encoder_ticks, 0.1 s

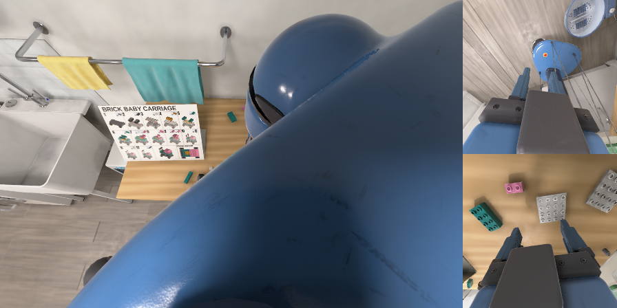R joints 59 18 84 0 -103 -18, 323 -611 62, 0 1 -100, -65 -76 -1, 82. L joints 6 -26 135 0 -109 -6, 265 234 91, 0 0 -100, 0 -100 0, 40. Torso joints 831. Base. Head -53 66. Camera 66 -48 825, 24 -33 -91, -80 -60 0
2714,2254,3007,2052,877,1847,82,2113,1750,3588,2048,806,1984,40,831,0,0,2048,1441,2798

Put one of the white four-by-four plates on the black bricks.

2735,2293,2937,2046,915,1820,82,2115,1750,3587,2048,806,1982,40,831,0,0,2048,1442,2798
